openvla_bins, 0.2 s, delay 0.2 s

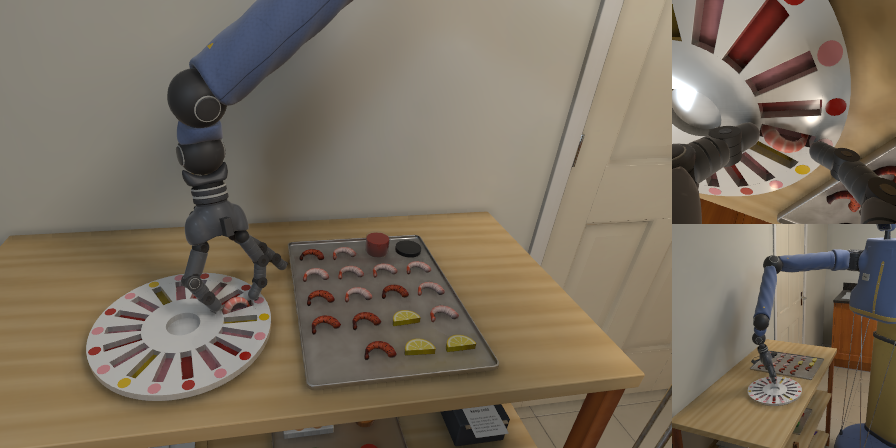R -193 130 828, 13 95 27, 76 -27 60, 93, tips 0 -35 175, 15 125 156, -15 37 178. Base. Camera 567, 3 -87 -49

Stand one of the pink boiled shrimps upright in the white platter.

136 118 120 137 149 144 154 128 128 128 128 128 128 128 128 128 128 128 128
